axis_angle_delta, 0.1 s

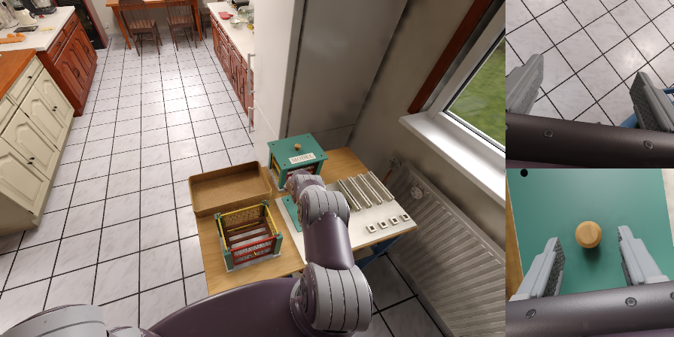R 494 -466 847, 0 -54 -84, -100 -1 1, 59. L 133 438 1121, 47 49 -73, 72 -69 0, 94. Base. Camera 16 -23 1778, 63 -19 -75, -29 -96 0

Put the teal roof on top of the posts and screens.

right position: 0.1 -1.1 -1.7; rotation: -0.30 -0.82 0.48 0.3
left position: 0.0 0.0 0.0
base: 0.0 0.0 0.0
